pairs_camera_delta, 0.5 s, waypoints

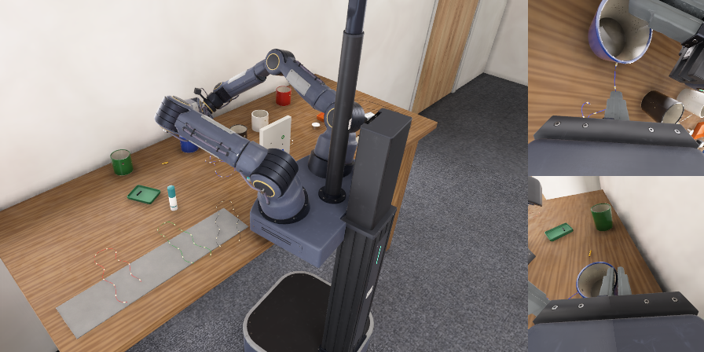R -332 -197 1792, -73 69 -4, -53 -52 67, 6. L -231 -129 1741, 14 52 84, 52 -76 39, 0. Base. Camera 1011, 1 -80 -61

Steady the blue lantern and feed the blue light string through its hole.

R: position x=+0 y=+0 z=+0 grip=-1 | L: position x=-13 y=-9 z=+6 rotation rx=+0.2 ry=+1.9 rz=+1.7 | base forward=+0 left=+0 turn_left=+0.0
